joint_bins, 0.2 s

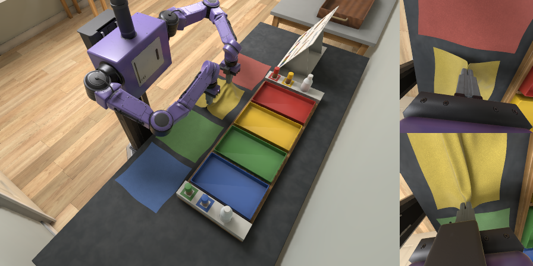R joints 70 2 98 92 -68 -121 46, 386 105 860, 0 0 -100, 99 -11 0, 2. L joints 70 77 101 124 49 103 99, 407 294 860, 0 0 -100, 99 -11 0, 2. Torso joints 712. Base. Camera 779 -632 1800, -30 48 -83, 87 50 -3

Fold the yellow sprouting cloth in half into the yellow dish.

133 128 128 128 134 127 130 2 132 129 129 129 129 133 126 1 128 128 128 128
